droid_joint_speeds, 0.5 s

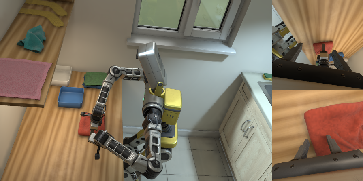R joints 100 -16 -113 74 -83 74 79, 410 122 829, 18 -11 -98, 15 -98 14, 53. L joints 102 97 -87 116 -60 87 101, 327 345 983, 12 -49 -86, 97 -12 21, 90. Torso joints 339. Base. Camera 190 1314 2226, -1 -77 -64, -99 -10 14

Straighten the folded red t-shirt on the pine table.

[-0.10, -0.03, -0.08, -0.06, -0.06, -0.07, 0.01, 0.52, 0.00, 0.00, 0.00, 0.00, 0.00, 0.00, 0.00, 0.18, 0.000, 0.000, 0.000, 0.000]
